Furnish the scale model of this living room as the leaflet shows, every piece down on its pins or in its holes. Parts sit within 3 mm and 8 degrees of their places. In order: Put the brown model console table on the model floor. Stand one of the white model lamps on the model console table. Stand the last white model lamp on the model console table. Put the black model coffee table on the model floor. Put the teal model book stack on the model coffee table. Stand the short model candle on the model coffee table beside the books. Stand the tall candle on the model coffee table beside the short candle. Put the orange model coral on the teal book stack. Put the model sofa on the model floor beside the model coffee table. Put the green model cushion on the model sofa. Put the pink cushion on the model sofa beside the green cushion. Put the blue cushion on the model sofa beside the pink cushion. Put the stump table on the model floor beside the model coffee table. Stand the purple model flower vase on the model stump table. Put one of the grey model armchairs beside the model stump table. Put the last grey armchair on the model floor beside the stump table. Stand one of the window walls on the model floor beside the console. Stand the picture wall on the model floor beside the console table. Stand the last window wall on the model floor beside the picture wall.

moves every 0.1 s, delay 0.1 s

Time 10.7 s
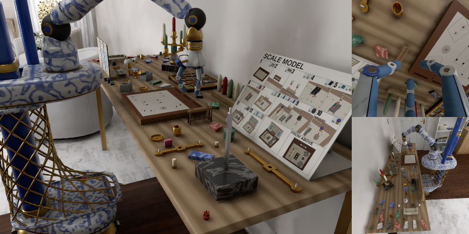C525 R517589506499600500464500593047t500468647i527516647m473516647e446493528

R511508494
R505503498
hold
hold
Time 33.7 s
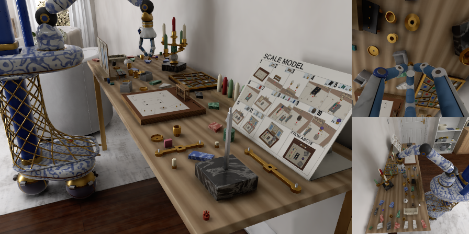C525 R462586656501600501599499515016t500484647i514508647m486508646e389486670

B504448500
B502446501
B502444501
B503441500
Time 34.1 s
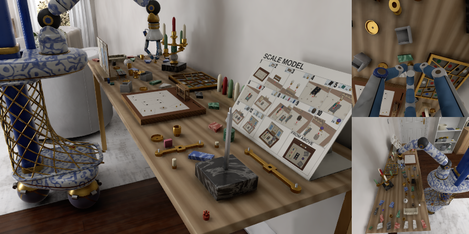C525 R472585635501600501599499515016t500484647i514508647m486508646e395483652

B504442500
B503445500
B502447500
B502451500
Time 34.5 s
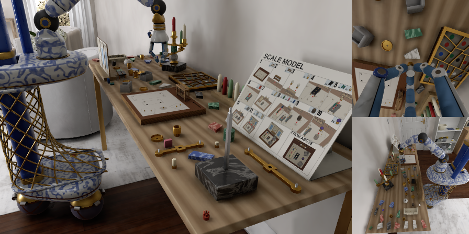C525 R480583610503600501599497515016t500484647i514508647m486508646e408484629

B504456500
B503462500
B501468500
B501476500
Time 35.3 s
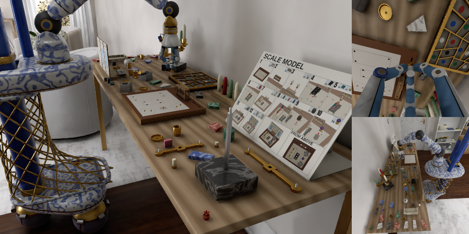C525 R494585590501600501599499515016t500484647i514508647m486508646e422487605

hold
hold
hold
R502500497
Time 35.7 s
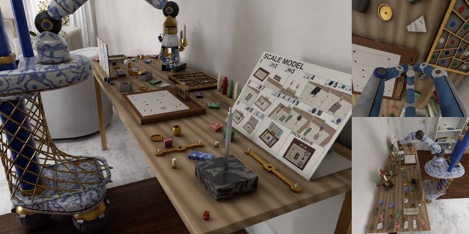C525 R494585590501600501599499515016t500484647i514508647m486508646e422487605

R505500490
R509499480
R512498472
R514498466
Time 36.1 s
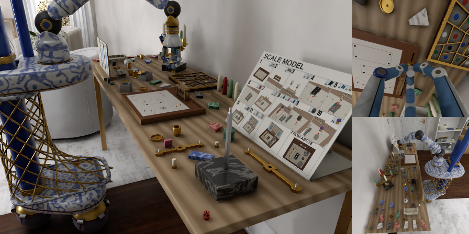C525 R496584583501600501599499515016t500484647i514508647m486508646e423488602

R514498464
R514500466
R512503472
R508509481
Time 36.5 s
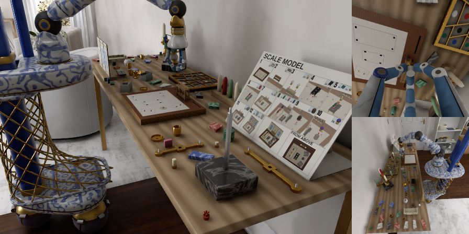C525 R502583567501600501599499515016t500484647i514508647m486508646e428493593

R505513490
R503512497499499500500
R501510500
hold
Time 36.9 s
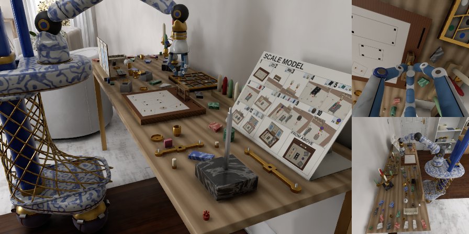C525 R504587562501600500599499516016t500484647i514508647m486508646e430497589

R500503502
hold
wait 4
R501502503
hold
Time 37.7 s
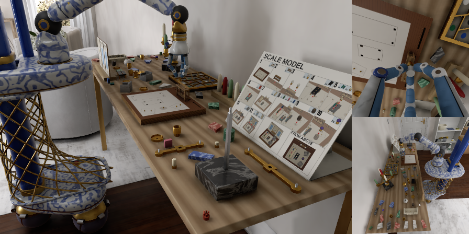C525 R504588563501600500599499516016t500484647i514508647m486508646e430498589

hold
hold
R499503501
R499506500
R500508500
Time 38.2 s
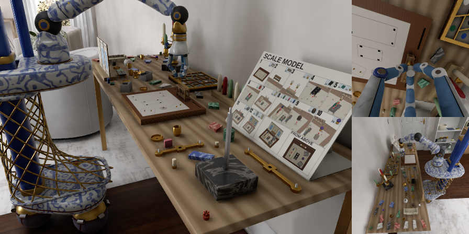C525 R503589563501600500599499516016t500484647i514508647m486508646e430498589

R500508501
R500507501
R500506501
hold
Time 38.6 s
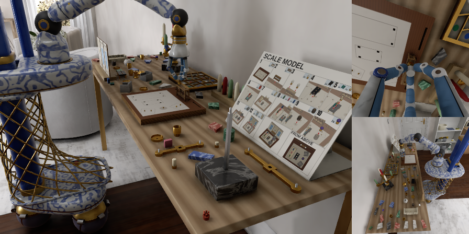C525 R503592562501600500599499516016t500484647i514508647m486508646e431499589

hold
hold
R501501502t500502499i498498499m501499499
Rt500501500i499500500m501500500
Rt500499500i501501500m499501500
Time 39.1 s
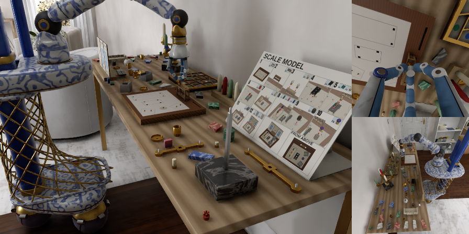C525 R503592562501600500599499516017t500484647i514508647m486508646e431499589

Rt500498500i502501500m498501500
Rt500497500i502501500m498501500
Rt500497500i503501500m497501500
Rt500497500i503501500m498501500
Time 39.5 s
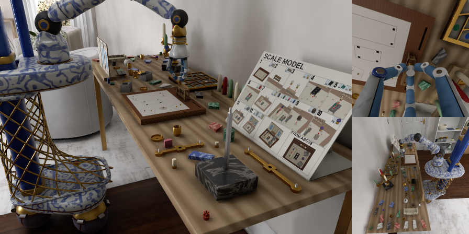C525 R503592562501600500599499516021t500482647i516510647m484509646e431499589

Rm498501500
Rt500498500
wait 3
R500499501t500499500i501501500m498501500
R500495501
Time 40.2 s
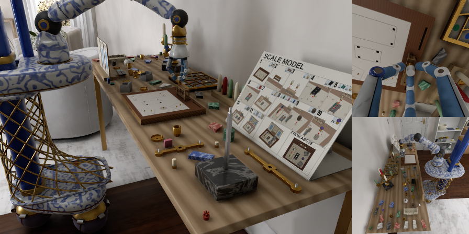C525 R503592562501600500599499516027t500478647i519510647m482510647e431499589

R500489503t500499500m499501500
R498483505
R492480511
R486480519500498500500
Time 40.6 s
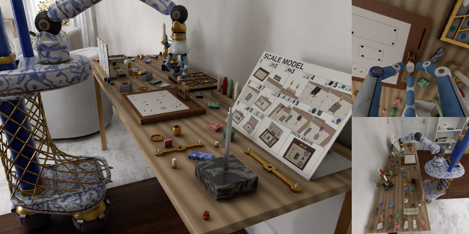C525 R503587563501600500599499516029t500477647i520511647m480511647e429496590

R480485529499497500500
R474491536499497500500
R470494541499497500500
R469495541499497500500
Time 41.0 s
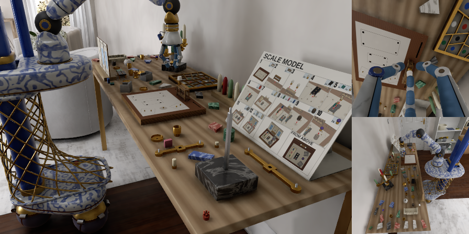C525 R494579575502600500598498519029t500477647i520511647m480511647e421484597

R470496541499496500500e475477511
R470496542499496501500
R469496543499497501500
R469496541500497500500
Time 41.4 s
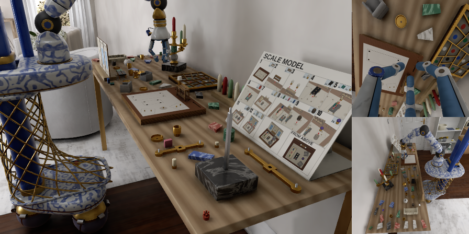C525 R480577593503600498597497525029t500477647i520511647m480511647e409474606

R469495541500496500500
R469495541499496501500
R469496542499497501500
R470496542499497500500
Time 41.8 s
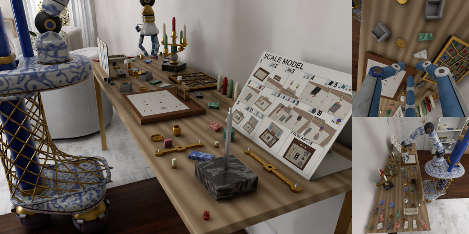C525 R466574611504600498595497530029t500477647i520511647m480511647e397467612

R470496541499496500500
R469496541499496501500
R469496542499497501500
R470496542499497500500
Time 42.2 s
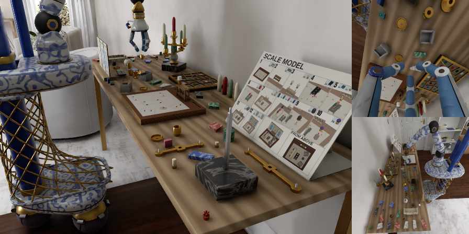C525 R452572629505600496594497535029t500477647i520511647m480511647e388463616

R470496541499496500500
R470496541499496500500
R470496542499496500500
R470496542500497500500
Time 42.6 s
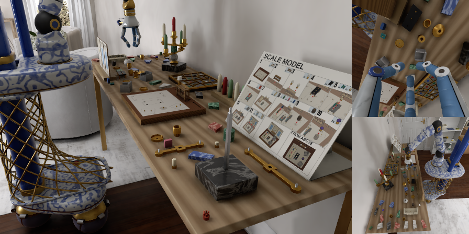C525 R438569648506600495591496540029t500477647i520511647m480511647e380462620

R470496542500497500500
R470496542499496500500
R470496542499496500500
R470496542499497500500e483496499
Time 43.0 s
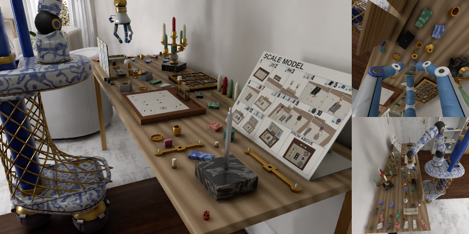C525 R424567666507600494589496545029t500477647i520511647m480511647e375463625

R470496541499497500500
R470496542500496500500
R471496542500496500500
R470496542499496500500
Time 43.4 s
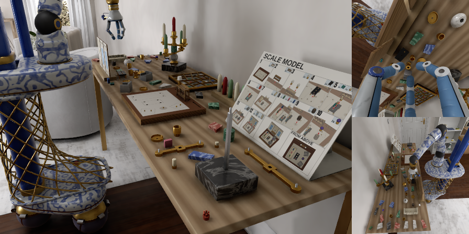C525 R411564684508599493586496550029t500477647i520511647m480511647e370466633

R469496543499496500500
R470495543499497500500
R470495543500497500500
R470496544500496500500
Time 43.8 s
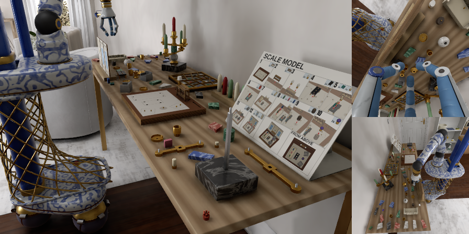C525 R397562702509599492584497555029t500477647i520511647m480511647e366472643

R470496544499496500500
R470497544499497500500
R472499543500497499500
R474502541500496499500
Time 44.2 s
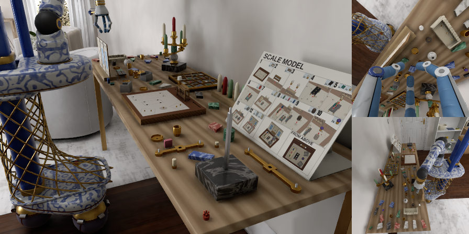C525 R383559721509599491581498559029t500477647i520511647m480511647e363483655

R479513534
R486526527501498500500
R494537517
R498546510
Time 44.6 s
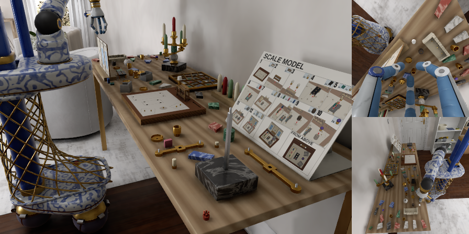C525 R374565733511599491578497563029t500477647i520511647m480511647e360497665

R500551506
R501551505
R501546505
R501539505
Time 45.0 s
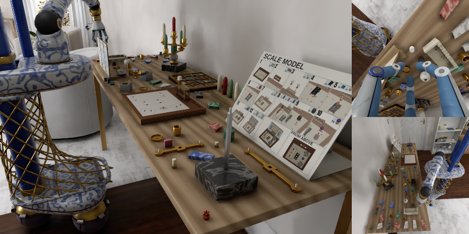C525 R373587734511599491578497563029t500477647i520511647m480511647e359504668

R500529505
R500518505
R501509505
hold
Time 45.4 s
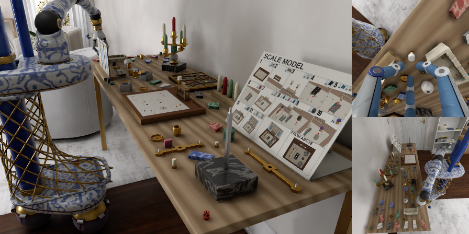C525 R373599734511599491578497563029t500477647i520511647m480511647e359510670

hold
hold
R500509505502500503500
R500518504504500506500
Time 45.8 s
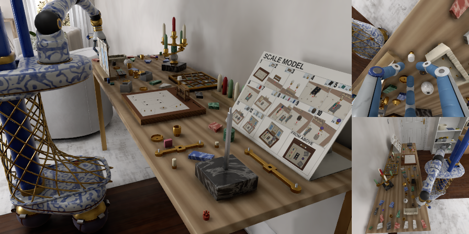C525 R373600735510599492578497563029t500477647i520511647m480511647e359510670

R500524504506500507500
R501526504506500506500
R500521504503500504500
R501515504501500502500
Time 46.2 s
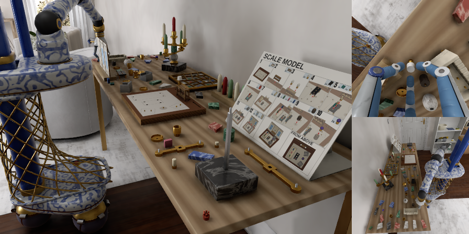C525 R373610734501600500578499563029t500477647i520511647m480511647e364510670

hold
R501504504
hold
hold
hold
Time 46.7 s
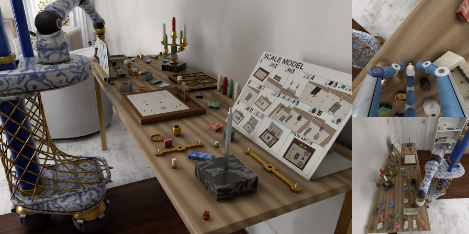C525 R373612735500600501578500563029t500477647i520511647m480511647e365511670

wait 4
Rt500506500i495497500m504498500
hold
Rt500506500i495497500m504498500
Rt500504500i496498500m504497500
Rt500504498i495497497m504498498
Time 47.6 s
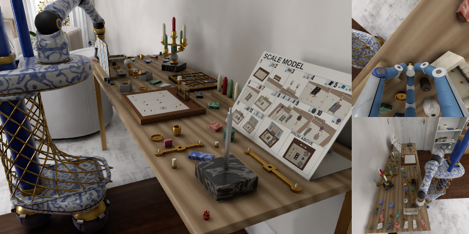C525 R373612735500600501578500563020t500483647i515509647m484509647e365511670

Ri495497497m504498498
R500503505t500505498i494496497m504498498
hold
R501502504i495496498
